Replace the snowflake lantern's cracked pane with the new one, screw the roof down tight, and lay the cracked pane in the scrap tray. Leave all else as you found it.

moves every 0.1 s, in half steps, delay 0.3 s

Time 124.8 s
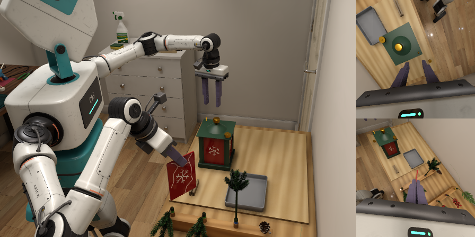C530 R491648444545584531558499418002e429635371 L522669571501600500411501546044e458612609

L487586549502402502500
L491602535500402500500
L492612525500402498500
L493612519500408498500
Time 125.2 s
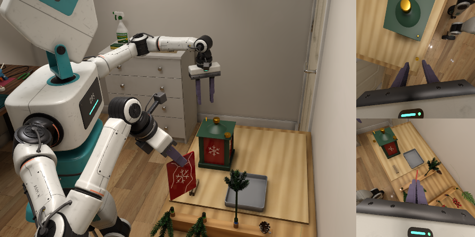C530 R491648444545584531558499418002e429635371 L516679590500600500404500472044e447616619

L496590514500426500500e498522500
L499562508500448500500
L499530504500474498500
L500510502500492500500
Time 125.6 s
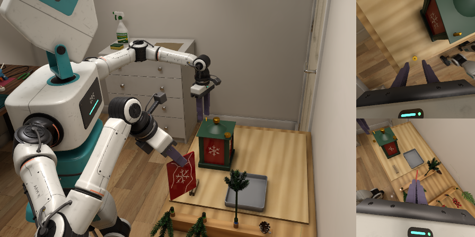C530 R491648444545584531558499418002e429635371 L514703596500600500448500414044e445624621

hold
L500498498
L500502500
L500522500500502498500
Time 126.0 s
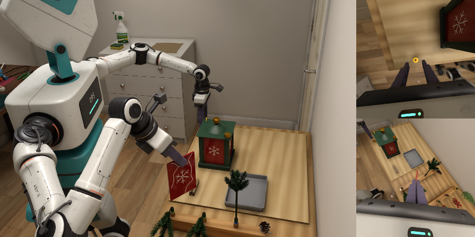C530 R491648444545584531558499418002e429635371 L514712598499600500471500404044e445626621

L498546500
L498554500
L500550500
L500538500500500498500
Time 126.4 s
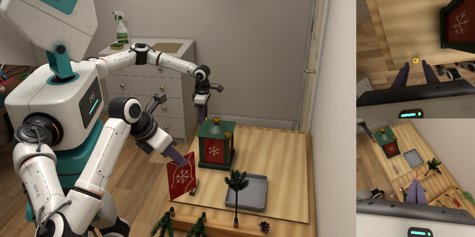C530 R491648444545584531558499418002e429635371 L514714597500600500471500404044e445627621

L500526500
L500514500
hold
hold
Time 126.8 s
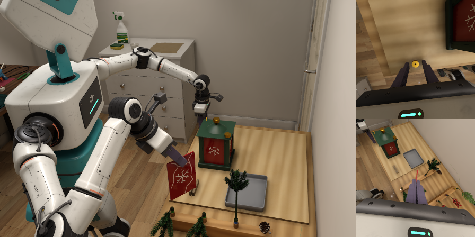C530 R491648444545584531558499418002e429635371 L514724597500600500470500405044e447631619

L500500500500500500460
L500500502500500500460
L500500500500500500460
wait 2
L500500500500500500477
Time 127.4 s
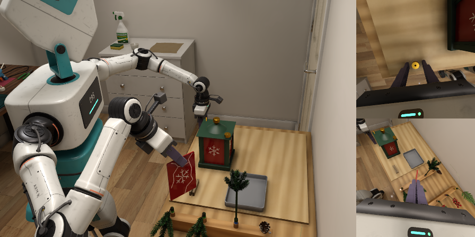C530 R491648444545584531558499418002e429635371 L514726597501600500470500405044e447632619

hold
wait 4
L500476500500498500500
L500450500500492500500
L500422498500472500500
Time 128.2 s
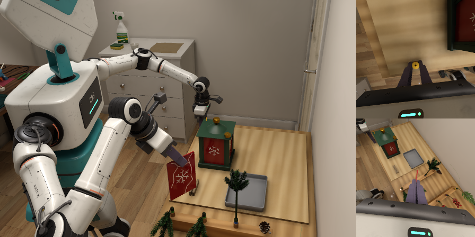C530 R491648444545584531558499418002e429635371 L514726597501600500470500404022e447632619

L501402496500448500500
L501392494500426502500e495458507
L499392490500410502500
L499392490500402502500
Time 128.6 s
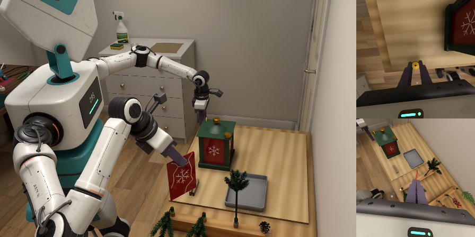C530 R491648444545584531558499418002e429635371 L514716597501600500480501402022e445628621

L500396486500400500500
L502410472500398500500
L502430454500398502500
L502456432500400502500
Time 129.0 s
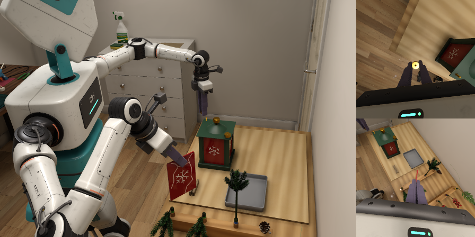C530 R491648444545584531558499418002e429635371 L514692595501600500544500410022e444620622

L504474412500400500500e537480467
L504490400500400500500
L504502402500404500500
L504522432500422500500
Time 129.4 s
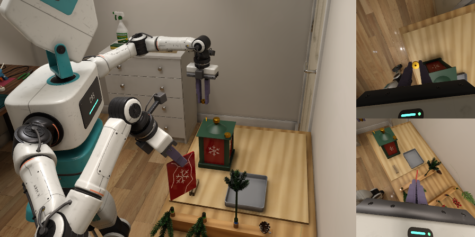C530 R491648444545584531558499418002e429635371 L515676585500600500594500467022e448615619

L503532468498444500500
L499524490498470500500
hold
hold
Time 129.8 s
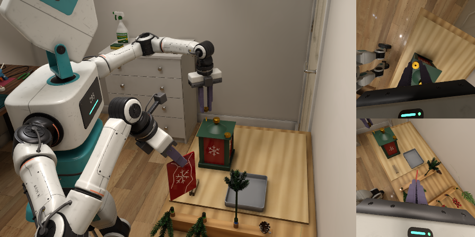C530 R491648444545584531558499418002e429635371 L516676566500600501594500535022e456613610

hold
L500504502
L500510502
L500514500
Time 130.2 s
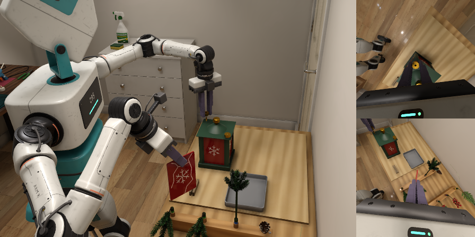C530 R491648444545584531558499418002e429635371 L516679564500600501588500547022e457615610

L500516500
L500518500
L500520500498508500500
L500514500498548500500
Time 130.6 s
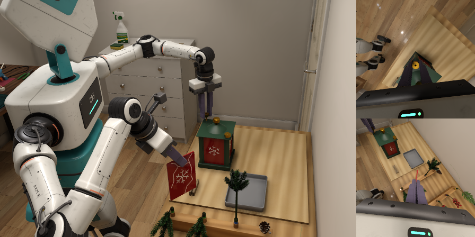C530 R491648444545584531558499418002e429635371 L516681565499600501588500547022e457615610

L500504500498592500500
L500502498500612500500e498498502
L500502498500614500500
L500502500498616500500
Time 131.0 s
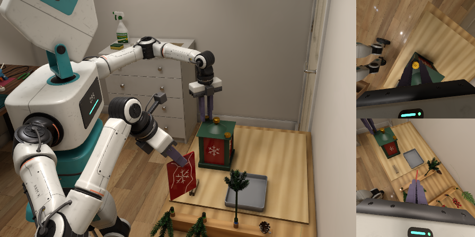C530 R491648444545584531558499418002e429635371 L516685565500600500595500532022e457617611

L500502500500616500500
L500502500500614500500
L500502498500614500500
L500502498500616500500e498496502
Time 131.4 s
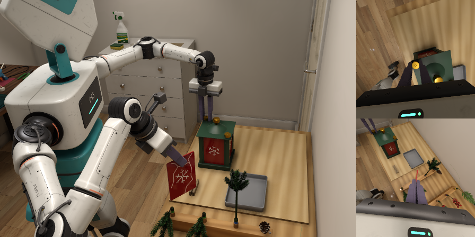C530 R491648444545584531558499418002e429635371 L516685565500600500586500448022e457617611

L500502498500616500500
L500502498500616500500
L500502498500616502500
L500502498500614502500
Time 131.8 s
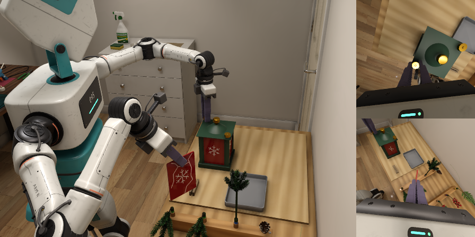C530 R491648444545584531558499418002e429634371 L516685565500600500514500401022e457618611

L500502498500614500500
L500502498500616500500
L500502498500616502500
L500502498500616500500e498496502
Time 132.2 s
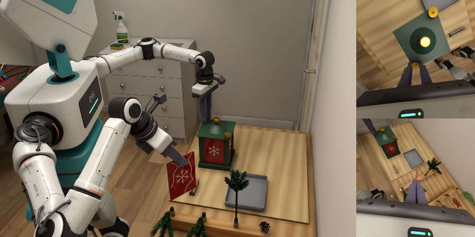C530 R491648444545584531558499418002e428634371 L516685565500600501432500426022e457618611

L500502498500616500500
L500502498500614502500
L500502498500614502500
L500502498500616500500
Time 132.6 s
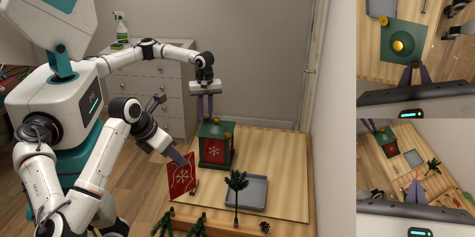C530 R491648444545584531558499418002e429634371 L516685565501600501400501506022e456618611

L500502498500616500500
L500502498500616502500
L500502498500608500500e503496496
Re502502500 L500502498500566500500
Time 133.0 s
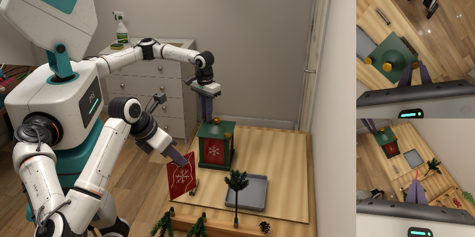C530 R491648444545584531558499418002e429634371 L516685565501600500442500581022e456619611

hold
hold
L500502498500500500500
L500502498500500500511
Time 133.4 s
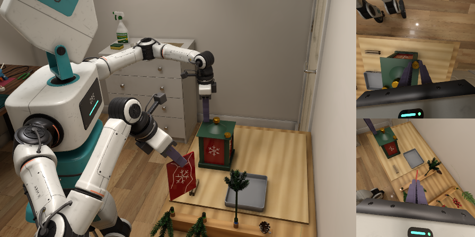C530 R491648444545584531558500418002e429635371 L516685565500600500510500599022e456618611

hold
hold
hold
L500500502500492500500
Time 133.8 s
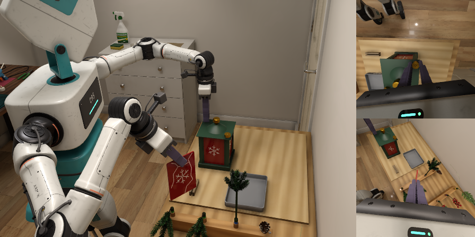C530 R491648444545584531558499418002e429635371 L516685565500600500512500599022e456618611

L500498502500452500500
L500498502500410500500
L500498500500392500500
L500500500500388500500
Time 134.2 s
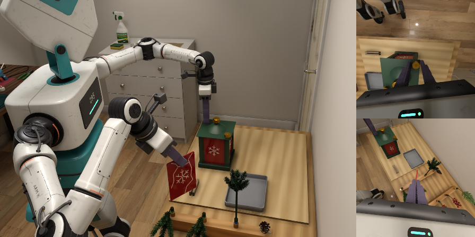C530 R491648444545584531558499418002e429635371 L516685564500600500504500600033e457618611

L500500500500388500500
L500500500500390500500
L500500500500390500500
L500500500500388500500
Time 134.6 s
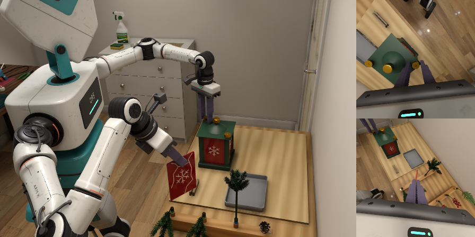C530 R491648444545584531558499418002e429635371 L516685565500600500430500571033e457618611

L500500500500388500500e498494502
L500500500500390500500
L500500500500390498500
L500500500500388498500
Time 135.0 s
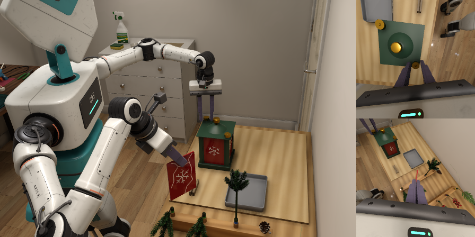C530 R491648444545584531558499418002e429635371 L516685565500600500400500493033e457619611

L500500500500388500500
L500500500500390500500
L500500498500390500500e500490498
L500500500500388500500
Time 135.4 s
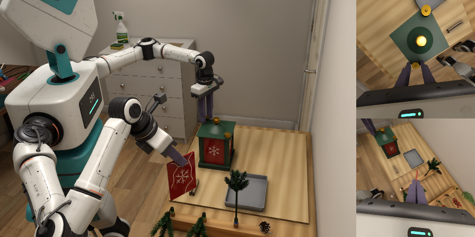C530 R491648444545584531558499418002e429634371 L516685565500600500440500420033e457618611

L500498500500388500500
L500500500500388500500
L498500502500390500500
L500500500500390500500
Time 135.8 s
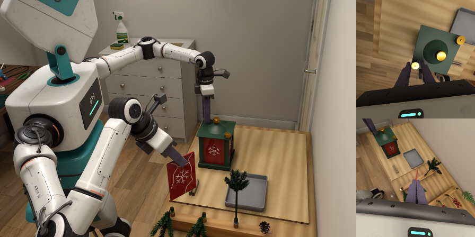C530 R491648444545584531558499418002e429635371 L516685564500600500521500402033e457617610

L500500500500388500500
L500500500500396500467
L500500500500436500500
hold
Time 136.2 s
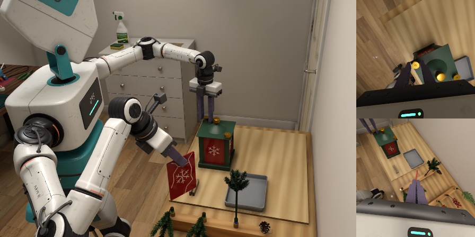C530 R491648444545584531558499418002e429635371 L516685565500600500587500451033e456617611

hold
L500500500500500500500
hold
L500500500500508500500
